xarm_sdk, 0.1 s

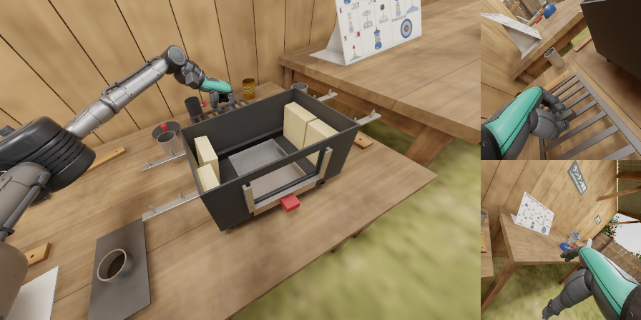R 480 -441 313, 46 1 -89, 89 0 46, 96, tips 16 -13 123, 24 106 124, 6 106 126, -10 40 66, -21 39 59. L 744 288 71, 0 -1 -100, -70 71 -1, 6, tips 16 -34 124, 23 -55 126, 6 -54 126, -9 -40 59, -20 -37 55. Base. Head 20 23. Camera 274 32 389, 61 32 -72, 31 -94 -15
right.set_servo_cartesian([480.5, -441.3, 313.5, 152.9, -0.6, 90.4])
right.set_gripper_position(850)
right.move_thumb(15.6, -12.7, 122.9)
right.move_index(24.2, 106.4, 124.0)
right.move_middle(6.0, 105.8, 125.8)
right.move_ring(-9.6, 40.2, 66.0)
right.move_little(-21.3, 39.3, 59.4)
left.set_servo_cartesian([743.6, 287.6, 71.0, -179.4, -0.2, -135.3])
left.set_gripper_position(50)
left.move_thumb(15.6, -34.0, 124.1)
left.move_index(23.1, -54.8, 125.5)
left.move_middle(6.2, -54.5, 125.8)
left.move_ring(-9.4, -40.0, 59.2)
left.move_little(-19.8, -37.4, 55.2)
base.move(0.0, 0.0, 0.0)
head.move(20.1, 23.0)

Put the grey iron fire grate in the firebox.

right.set_servo_cartesian([479.0, -441.9, 313.9, 152.8, -0.7, 90.4])
right.move_thumb(15.5, -13.2, 122.3)
right.move_index(24.3, 106.0, 123.8)
right.move_middle(6.1, 106.0, 125.8)
right.move_ring(-9.6, 40.3, 66.1)
right.move_little(-21.3, 39.5, 59.4)
left.set_servo_cartesian([743.0, 286.6, 76.0, -179.3, -0.2, -135.3])
left.set_gripper_position(0)
left.move_thumb(19.3, -70.2, 106.0)
left.move_index(19.5, -35.9, 116.3)
left.move_middle(4.5, -34.9, 114.0)
left.move_ring(-9.6, -40.2, 58.6)
left.move_little(-18.9, -37.3, 55.8)
